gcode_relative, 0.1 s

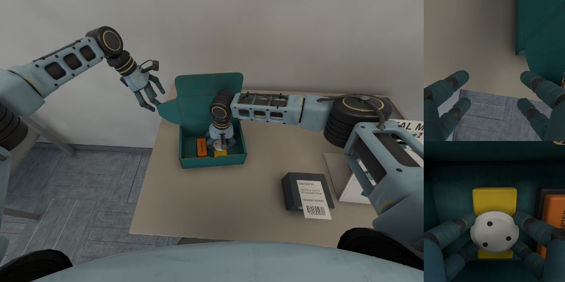R 479 -58 30, 0 0 -100, -3 100 0, 38, tips 18 -27 131, 19 28 131, -19 27 131, -19 -26 130. L 600 168 170, 1 -37 -93, -100 -3 0, 57, tips 19 37 131, 19 -36 131, -19 -37 131, -19 36 131. Base. Head -3 57. Camera 125 -3 606, 54 -3 -84, -6 -100 0

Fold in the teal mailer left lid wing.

T1 G91 G1 X0.0 Y-0.1 Z-1.0 A0.0 B0.0 C0.0 S23.8
T2 G91 G1 X-8.1 Y-1.5 Z0.1 A-0.5 B-0.4 C0.0 S57.5
